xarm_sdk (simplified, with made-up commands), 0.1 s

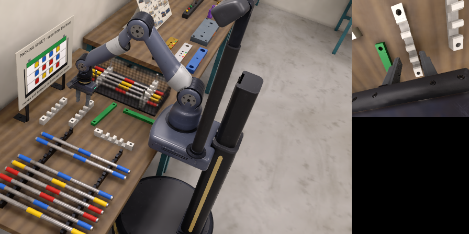R 546 74 892, -1 0 -100, 100 0 -1, 40. Base. Camera -166 1386 2137, 14 -76 -64, -91 -35 21
arm.set_servo_cartesian([546.2, 74.5, 892.4, -179.7, -0.1, 89.8])
arm.set_gripper_position(306)
base.move(0.0, 0.0, 0.0)

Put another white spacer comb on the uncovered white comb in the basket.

arm.set_servo_cartesian([546.9, 76.6, 854.5, -179.9, -0.2, 89.8])
base.move(0.0, 0.1, 0.0)
